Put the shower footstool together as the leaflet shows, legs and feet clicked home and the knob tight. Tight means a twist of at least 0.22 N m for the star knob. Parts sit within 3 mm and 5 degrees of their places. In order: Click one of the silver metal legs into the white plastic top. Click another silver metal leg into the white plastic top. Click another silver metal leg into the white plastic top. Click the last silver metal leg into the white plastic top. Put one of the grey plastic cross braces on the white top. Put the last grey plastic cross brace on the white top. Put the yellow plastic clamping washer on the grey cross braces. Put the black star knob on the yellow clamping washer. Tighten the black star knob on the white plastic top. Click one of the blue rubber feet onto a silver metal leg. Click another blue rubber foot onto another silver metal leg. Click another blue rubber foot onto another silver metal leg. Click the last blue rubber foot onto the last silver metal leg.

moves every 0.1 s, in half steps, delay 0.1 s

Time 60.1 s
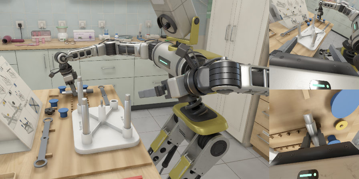C521 R417622548525597507474500597024e465561580 L514559405440541569575500566110e616548384

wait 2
R500488500
R500474500e500480503
R503460497499498501500e503478505
R505454494495496503500
R511454488489492503500
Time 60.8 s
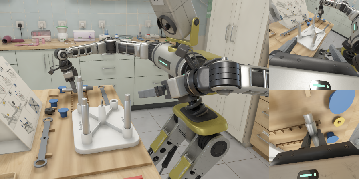C521 R417616547524597506473501596023e466558581 L514559404440541569575500566110e616549384

R517460481485486505500
R524468473479482508500
R528476469475478510500
R532482467472478510500
R532482464472476510500
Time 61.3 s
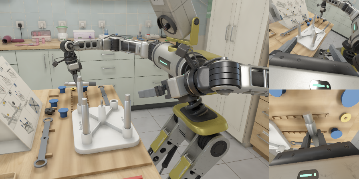C521 R423607541518598492458515590023e471556588 L514559405440541569575500566110e616549384

R532482464471476512500
R532482464472478513500
R534482466474478511500
R534480466472476510500
R534480466472476510500
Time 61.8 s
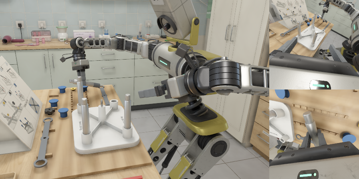C521 R432602532511595471438530573023e479557595 L514559405440541569575500566110e616549384

R534480466472476510500
R534480466471476512500
R534480466471476512500
R534478466472478510500
R534478466472476510500
